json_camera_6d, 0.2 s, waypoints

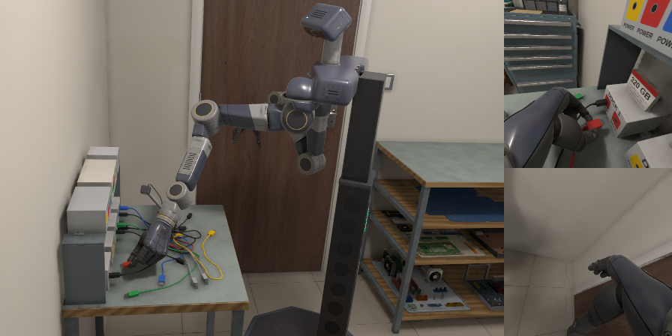R -20 -111 2238, -8 93 36, -95 -18 26, 96, tips 15 -12 123, 21 106 124, 4 106 125, -13 107 122, -28 104 102. L -340 266 1445, -68 72 11, -24 -37 90, 5, tips 16 -33 124, 16 -61 125, 7 -45 62, -10 -42 56, -22 -42 51. Base. Camera 834, 8 -93 -36
{"right": {"position": [-0.020, -0.111, 2.238], "rotation": [-0.302, 0.320, -0.898, -0.950, -0.177, 0.256], "gripper": 0.096, "thumb": [0.015, -0.012, 0.123], "index": [0.021, 0.106, 0.124], "middle": [0.004, 0.106, 0.125], "ring": [-0.013, 0.107, 0.122], "little": [-0.028, 0.104, 0.102]}, "left": {"position": [-0.340, 0.266, 1.445], "rotation": [-0.690, -0.585, -0.427, -0.245, -0.367, 0.898], "gripper": 0.005, "thumb": [0.016, -0.033, 0.124], "index": [0.016, -0.061, 0.125], "middle": [0.007, -0.045, 0.062], "ring": [-0.010, -0.042, 0.056], "little": [-0.022, -0.042, 0.051]}, "base": [0.000, 0.000, 0.000]}

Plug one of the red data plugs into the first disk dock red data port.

{"right": {"position": [-0.020, -0.111, 2.238], "rotation": [-0.302, 0.319, -0.898, -0.950, -0.177, 0.257], "gripper": 0.096, "thumb": [0.015, -0.012, 0.123], "index": [0.021, 0.106, 0.124], "middle": [0.004, 0.106, 0.125], "ring": [-0.013, 0.107, 0.122], "little": [-0.028, 0.104, 0.102]}, "left": {"position": [-0.355, 0.268, 1.441], "rotation": [-0.690, -0.585, -0.425, -0.245, -0.364, 0.899], "gripper": 0.000, "thumb": [0.016, -0.040, 0.122], "index": [0.017, -0.053, 0.123], "middle": [0.007, -0.045, 0.063], "ring": [-0.010, -0.043, 0.056], "little": [-0.021, -0.042, 0.051]}, "base": [0.000, 0.000, 0.000]}
